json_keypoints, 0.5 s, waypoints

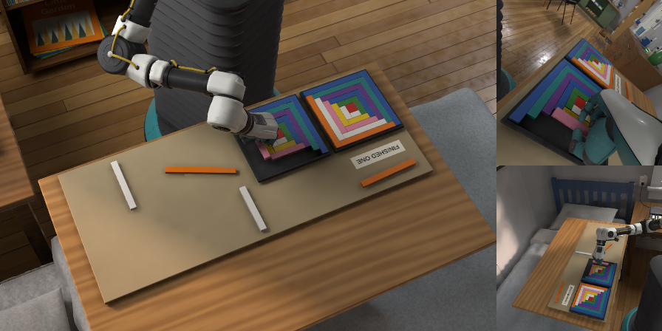R 393 -316 45, 0 0 -100, 44 90 0, 5, tips 18 32 107, 18 59 108, 6 45 62, -10 42 56, -22 42 51. Base. Camera 936 -1134 1563, -29 42 -86, 78 63 4
{"arm": {"points": [392.9, -316.0, 165.2, 387.5, -327.2, 45.2, 398.5, -304.8, 45.2], "thumb": [17.6, 32.1, 107.2], "index": [18.1, 59.0, 108.3], "middle": [6.3, 45.1, 62.4], "ring": [-9.7, 42.1, 55.9], "little": [-22.1, 42.2, 50.7]}, "base": [0.0, 0.0, 0.000]}

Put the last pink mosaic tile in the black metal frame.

{"arm": {"points": [394.7, -314.9, 146.8, 390.5, -323.8, 26.8, 399.2, -305.8, 26.8], "thumb": [18.5, 39.0, 103.8], "index": [19.4, 52.2, 104.9], "middle": [6.4, 44.3, 63.0], "ring": [-9.8, 42.3, 55.8], "little": [-21.8, 42.3, 50.6]}, "base": [0.0, 0.1, 0.000]}
